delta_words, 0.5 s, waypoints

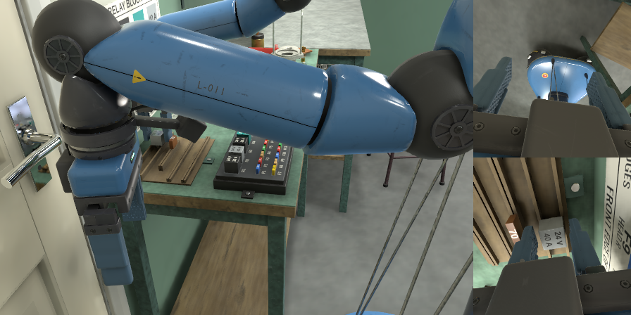R -205 444 872, 0 100 0, -98 0 21, 41. L -139 315 359, 0 100 0, -5 0 100, 94. Base. Camera 1303, -2 51 86, 100 4 0

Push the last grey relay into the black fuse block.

R down 1 close 40 L right 0 B500500500
